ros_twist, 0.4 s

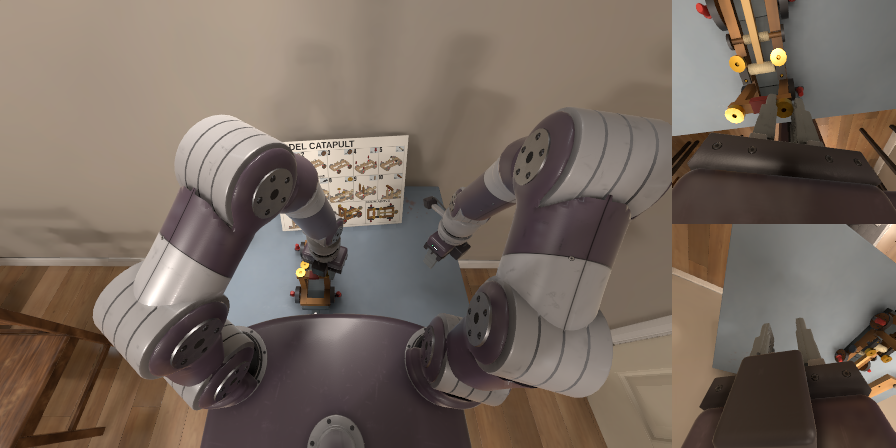R 315 -258 174, 0 0 -100, -58 82 0, 34. L 288 24 146, 0 0 -100, -34 -94 0, 23. Base. Head 0 57. Camera 11 -1 811, 54 0 -84, 0 -100 0

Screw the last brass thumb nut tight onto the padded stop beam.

right_twist: {linear: {x: 0.000, y: 0.000, z: 0.000}, angular: {x: 0.00, y: 0.00, z: 0.00}}
right_gripper: {position: 0.034}
left_twist: {linear: {x: 0.001, y: 0.001, z: 0.000}, angular: {x: 0.00, y: -0.01, z: -0.01}}
left_gripper: {position: 0.038}
cmd_vel: {linear: {x: 0.000, y: 0.000}, angular: {z: 0.000}}
head: {pan: 0.00, tilt: 0.00}
